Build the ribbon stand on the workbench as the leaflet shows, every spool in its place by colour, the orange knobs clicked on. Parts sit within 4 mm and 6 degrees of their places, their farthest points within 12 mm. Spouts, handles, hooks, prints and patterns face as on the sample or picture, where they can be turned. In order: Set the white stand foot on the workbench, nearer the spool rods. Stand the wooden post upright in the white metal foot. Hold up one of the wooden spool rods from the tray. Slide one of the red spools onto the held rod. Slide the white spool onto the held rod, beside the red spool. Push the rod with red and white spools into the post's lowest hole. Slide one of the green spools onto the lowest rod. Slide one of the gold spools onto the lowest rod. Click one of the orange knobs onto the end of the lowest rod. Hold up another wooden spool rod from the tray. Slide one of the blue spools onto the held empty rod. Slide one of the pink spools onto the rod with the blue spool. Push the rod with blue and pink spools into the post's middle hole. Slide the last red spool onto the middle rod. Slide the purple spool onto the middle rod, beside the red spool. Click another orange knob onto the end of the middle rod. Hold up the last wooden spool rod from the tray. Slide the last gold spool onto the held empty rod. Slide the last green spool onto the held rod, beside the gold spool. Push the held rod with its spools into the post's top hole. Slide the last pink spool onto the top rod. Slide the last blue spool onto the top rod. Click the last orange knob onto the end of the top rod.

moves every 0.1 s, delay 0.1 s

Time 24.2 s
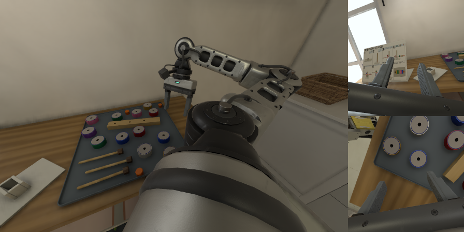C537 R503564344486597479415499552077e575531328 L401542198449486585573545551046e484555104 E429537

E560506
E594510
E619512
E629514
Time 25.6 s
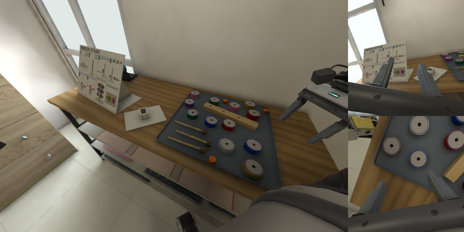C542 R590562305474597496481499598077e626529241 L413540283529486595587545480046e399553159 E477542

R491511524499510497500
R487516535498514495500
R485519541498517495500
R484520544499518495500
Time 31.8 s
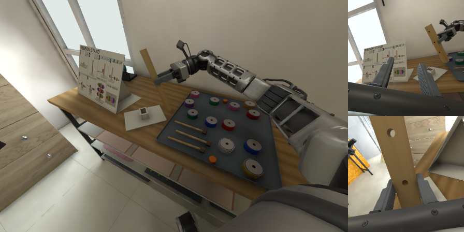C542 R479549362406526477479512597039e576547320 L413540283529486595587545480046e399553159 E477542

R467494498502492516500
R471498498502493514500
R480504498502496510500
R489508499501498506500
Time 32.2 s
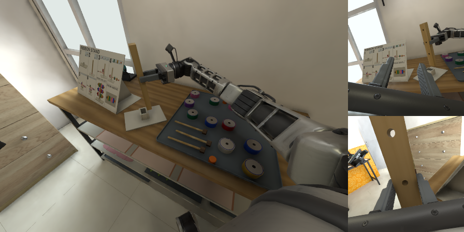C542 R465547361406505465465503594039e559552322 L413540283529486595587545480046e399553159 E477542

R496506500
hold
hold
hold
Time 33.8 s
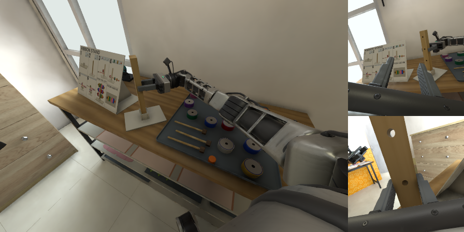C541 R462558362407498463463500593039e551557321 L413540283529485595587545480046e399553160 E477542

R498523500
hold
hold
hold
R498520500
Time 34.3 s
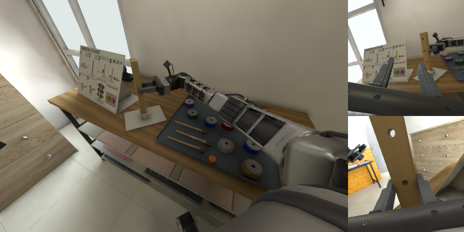C541 R462559362407499463463500593039e551558321 L413540283529485595587545480046e399553160 E477542

R498523500
R498525500
R498524500
hold
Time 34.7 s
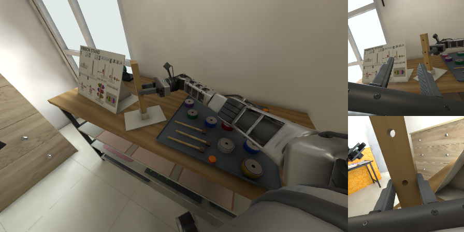C541 R462561362407498463463500593039e550558321 L413540283529485595587545480046e399553160 E477542

hold
R498518500 L502503505495502500500
R498515500 L506504507491505500500
R498511500 L510506509487508501500
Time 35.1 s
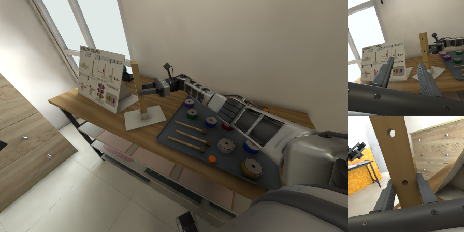C542 R462561362407499463463500593039e550558321 L414541284532491594586544474046e396548161 E477542

R499506500 L512507510485509501500
R499503500 L515508512484509500500
R499501500500500498525 L516509512483508500500
R499500500 L517511511483508500500
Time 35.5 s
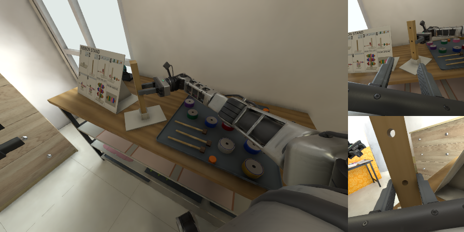C542 R462561361407500463463501593039e551558320 L420543288543510590582537456046e389535165 E477542

R502499501 L518513511483507500500
R511496504 L519514513482506500500
R521494507 L521516515481505500500
R528495508500501497500e522493501 L524518517482503499500
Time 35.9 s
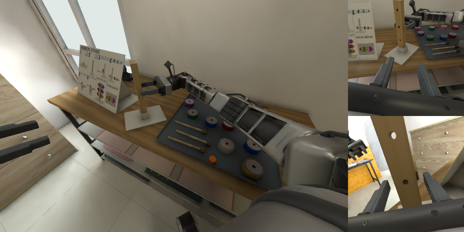C542 R465560362407501463463501593064e552558321 L428549293552533579576524440046e382528178 E477542

R529498506500503494471e530493500 L527519518482502499500
R526504500499505489500 L531518521483500497500
R522511494499507485500 L536518523485499496500e493508556
R520514491499507483500 L540517524487497494500e499506559
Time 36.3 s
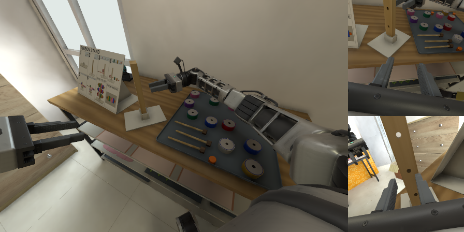C542 R476560364406512468469506595035e564555320 L441557301555550567575505434046e376533198 E477542

R520514490499507482500 L544515524489496492500
R519514490498508482500 L546511524491495489500
R519514490498508482500 L547508522492494487500
R520515490499508482500 L546504520494493485500
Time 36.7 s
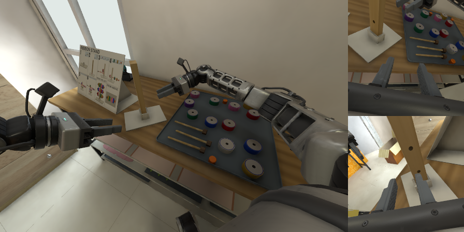C542 R485567359410539480485515598035e583549316 L462563313559552562578483440046e378538228 E477542

R520514490499507482500 L544501518495493484500
R520514490499507482500 L541498516496494483500
R521514490499508482500 L537497514497494483500e520528525
R521514490498508482500 L531497512497494485500e519527519
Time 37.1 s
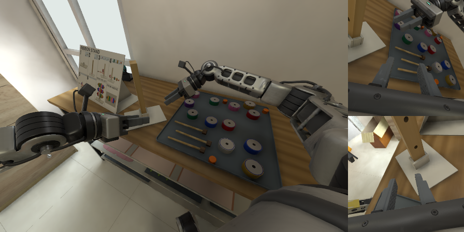C542 R493573355420559488498518598035e590544314 L478563319564542564577463448046e384546240 E477542

R521513490498508482500 L524497509498495488500e517524514
R521513490499507482500 L513499505499497493500
R522513489499508482500
R522512489498508482500
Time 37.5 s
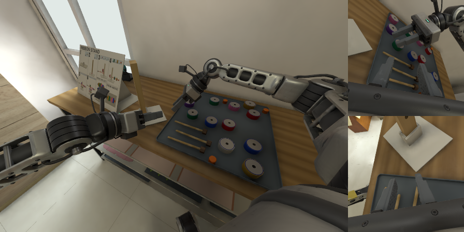C542 R502578351437578495515518597035e595539312 L487562323566535567573451453046e391556246 E477542

R522512489498508482500
R522513489498507482500 L500500500
R523513489499507482500
R523512489499508482500
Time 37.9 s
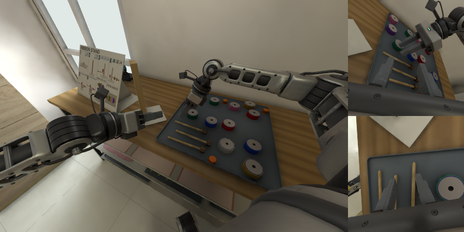C542 R512584346460591499530514594035e597535311 L487562323566535567573451453046e391556246 E477542

R523511489499508482500
R522511489498508482500
R522511489498507482500
R519509490499506484500
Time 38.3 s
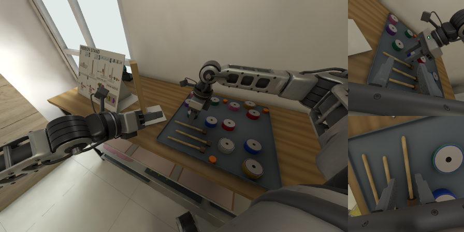C542 R523589341489599500545505589035e596534312 L487562323566535567573451453046e391556246 E477542

R515506492499505488500
R508503495499503493500
hold
R500500500
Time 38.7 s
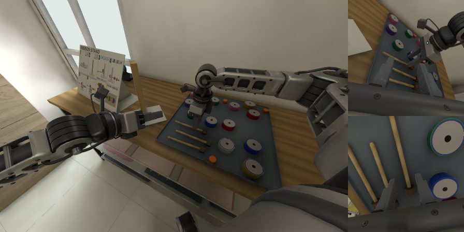C542 R527591338500600500550500587035e595534313 L487562323566535567573451453046e391556246 E477542

hold
R500501500
R500506500
R500511500
R500515500
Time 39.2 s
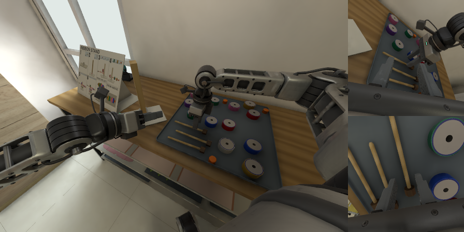C542 R527592338500600500550500587035e594534313 L487562323566535567573451453046e391556246 E477542

R499517500
R499516500e498502501
R500512500
R500506500
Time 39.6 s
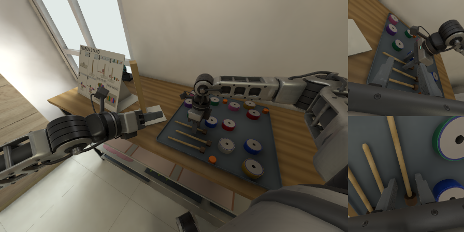C542 R527599338500600500550500587035e594536313 L487562322566535567573451453046e391556246 E477542

R500503500
hold
R500500500500500500465
hold
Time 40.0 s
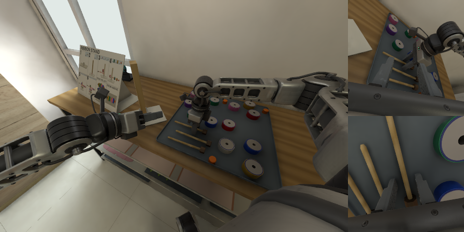C542 R527600338500600500550500587017e594537313 L487562323566535567573451453046e391556246 E477542

hold
hold
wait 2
R500490500
R500480500500501500500
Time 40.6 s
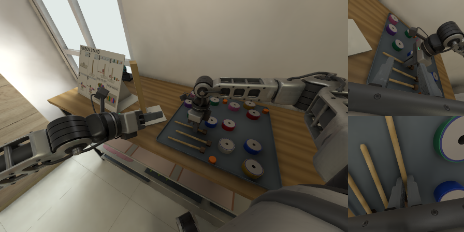C542 R527599338500600500550500587007e594536313 L487562322566535567573451453046e391556246 E477542

R498474501501504500500
R495474501502507501500
R491478501502512502500
R488483502503516502500
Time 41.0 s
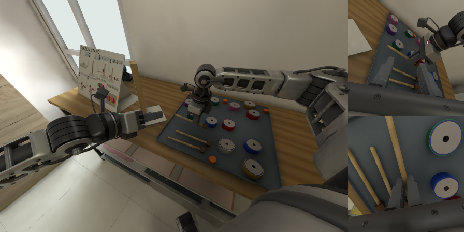C542 R526589339499600502556499583007e594534313 L487562323566535567573451453046e391556246 E477542

R487486503504518502500
R487487503504519502500
R487487503503519503500
R487487503503519503500
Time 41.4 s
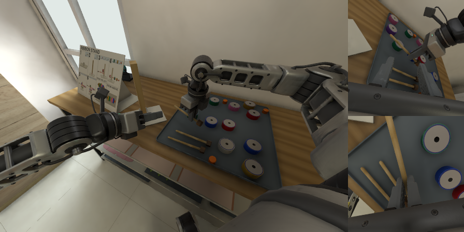C542 R520583340497600507577497564007e591532315 L487562323566535567573451453046e391556246 E477542

R487487503503519504500
R487487502503518504500
R487487502503518504500e493492505
R487487503503519504500
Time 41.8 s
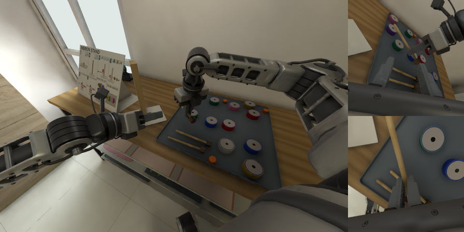C542 R514577341495599513591500541007e588531317 L487562323566535567573451453046e391556246 E477542

R487486503503519505500
R487487503503518505500
R487487502503518505500
R487487502502518506500
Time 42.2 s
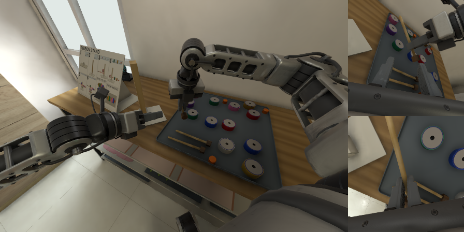C542 R508571342492598520599506511007e583528319 L487562323566535567573451453046e391556246 E477542

R487486503502518506500
R487486503502518506500
R487486503502518506500
R487487502502518507500
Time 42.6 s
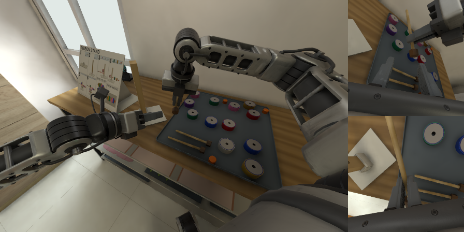C542 R503565343489596525598515484007e579526321 L487562323566535567573451453046e391556246 E477542

R487488501502518507500
R487489499502516506500
R487492495501512505500
R489496492500507503500
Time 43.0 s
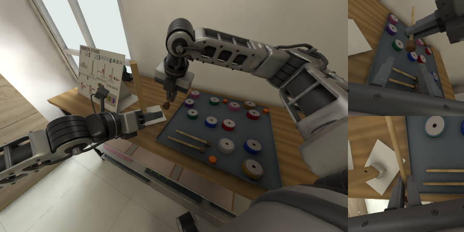C542 R498561343487595530591523464007e575525322 L487562323566535567573451453046e391556246 E477542

R494499494500503502500
hold
R500501499500500500500
hold
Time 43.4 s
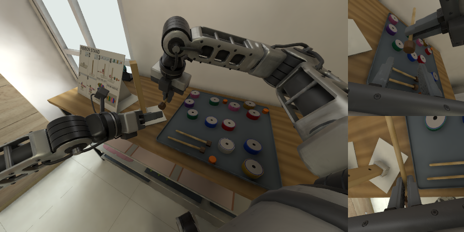C542 R495560341486594531588526460007e573524323 L487562323566535567573451453046e391556246 E477542

L501500501
L503499505
L506497509
L508496514
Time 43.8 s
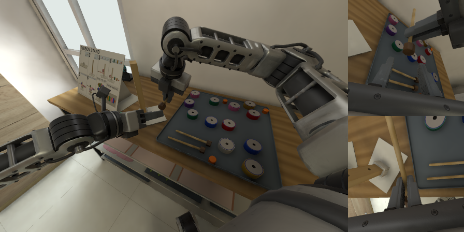C542 R495560341487594531588525461007e573524323 L488562324566535567573451453046e392556247 E477542

L509496516
L508497515
L506498512
L503498506
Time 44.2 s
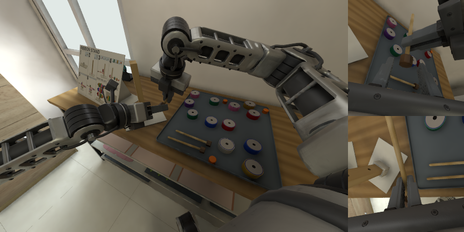C542 R495560341487594531588525461007e573524323 L491560331566535567573451453046e397555254 E477542

hold
L500500500
L500500500500500500460
L500501500500500500460
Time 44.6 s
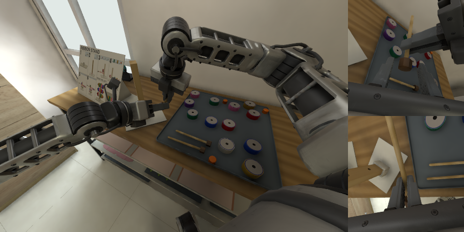C542 R495560341487594531588525461007e573524323 L492560331566535567573451453046e397555254 E477542

L500500500500500500463
hold
hold
L500500500
hold
hold
R500500500
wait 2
R500500500500501500527
hold
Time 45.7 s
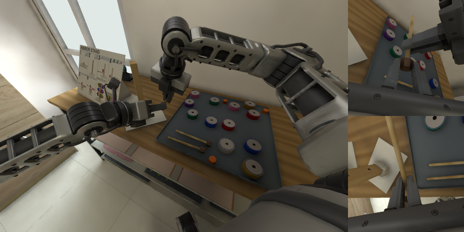C542 R495560341487594531588525461007e573524323 L492560331566535567573451453023e397555254 E477542

hold
hold
R501495499500499500500
R503486496
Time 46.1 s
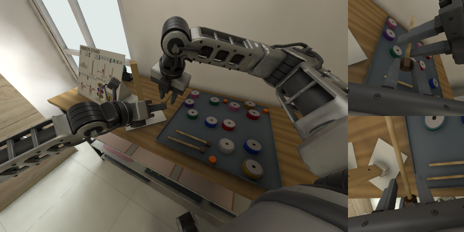C542 R495560341487594531588525460034e573524323 L492560331566535567573451453023e397555254 E477542

R509481494501497499500
R517482494502493498500
R525488497502489497540
R531496500502485496540
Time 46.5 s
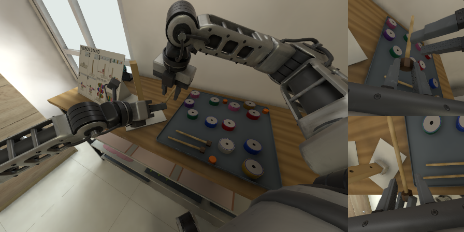C542 R501553339486594532591524467039e579522321 L492560331566535567573451453023e397555254 E477542

R534503502503483495529
R536507502504483496500
R536509502504483496500
R536511502504482497500
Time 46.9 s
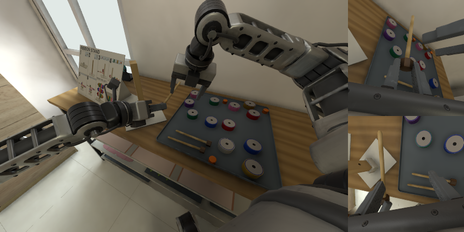C542 R513554339484593533597520488084e591524315 L492560331566535567573451453023e397555254 E477542

R536514502504482497500
R536516502504482498500
R536517502505482499500
R536519502506483499500
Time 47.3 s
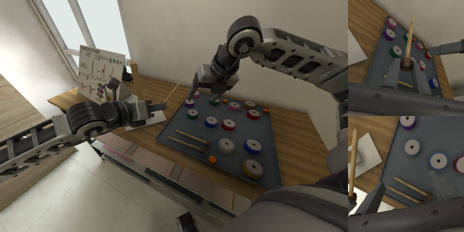C542 R529559340479592533597516516084e607527302 L491560331566535567573451453023e397555254 E477542

R536522502507483499500
R535524503508483500500
R535525502509484501500
R535527502510485501500e516497454
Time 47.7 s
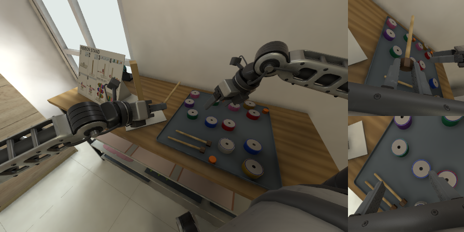C542 R546570341469588537589513544084e622527276 L491560331566535567573451453023e397555254 E477542

R535529503511485501500
R534530504512486501500
R531529503511488500500
R526525502510490500500
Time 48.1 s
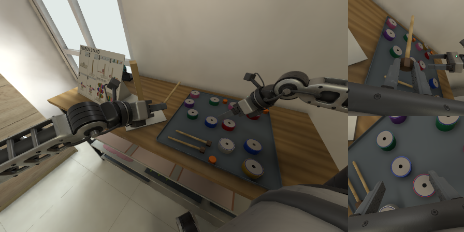C542 R559581342461582542579507561084e626526263 L491560331566535567573451453023e397555254 E477542

R518517502507493500500
R508507501504497500500
hold
hold
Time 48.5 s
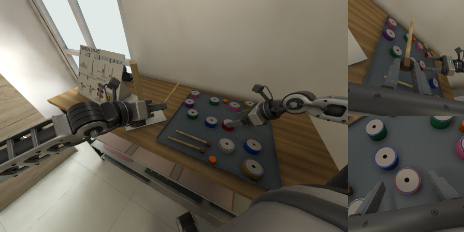C542 R567588343456577547572500569084e626525258 L491560331566535567573451453023e397555254 E477542

R500500500
R500503501
R498508501
R497513502
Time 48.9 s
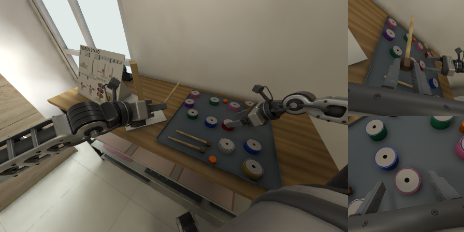C542 R567589343456577547572500569084e626525258 L491560331566535567573451453023e397555254 E477542

R496517503
R497518503
R498515502
R499510501
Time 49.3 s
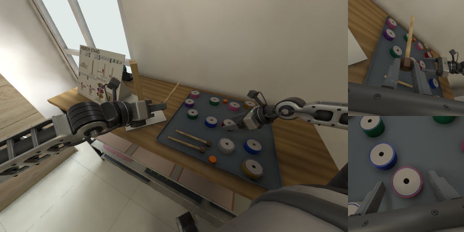C542 R566595344456577547572500569084e626525262 L492560331566535567573451453023e397555254 E477542

hold
hold
hold
R500500500500499500460
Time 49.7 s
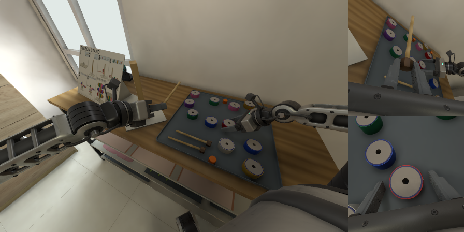C542 R565598345456577547572500569084e625526264 L492560331566535567573451453023e397555254 E477542

R500500500500500500460
R500500501500500500460
R500500500500500500490
R500500500500500500490
